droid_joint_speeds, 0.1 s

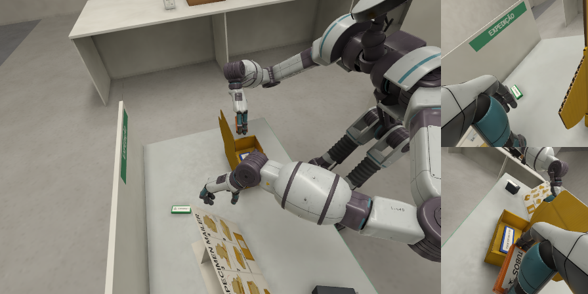R joints 57 43 -21 122 79 -91 -27, 578 -169 138, 0 -1 -100, 23 97 -1, 107, tips 21 -5 154, 30 123 155, 6 121 155. L joints 104 56 -80 104 67 -56 26, 782 226 133, -1 0 -100, -90 43 1, 62, tips 21 -17 153, 30 -99 155, 5 -99 154. Torso joints 431. Base. Camera 849 712 904, -12 -69 -71, -97 25 -8

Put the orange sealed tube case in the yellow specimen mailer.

[0.25, -0.44, -0.40, -0.02, -0.31, -0.04, 0.32, 0.23, 0.000, 0.000, 0.000, 0.000, 0.000, 0.000, 0.000, 0.000, 0.000, 0.13, -0.59, -0.07, -0.72, -0.02, -0.07, 0.04, 0.43, 0.000, 0.038, 0.000, 0.000, -0.035, 0.000, 0.000, -0.029, 0.000, -0.006, 0.000, 0.000, 0.00]
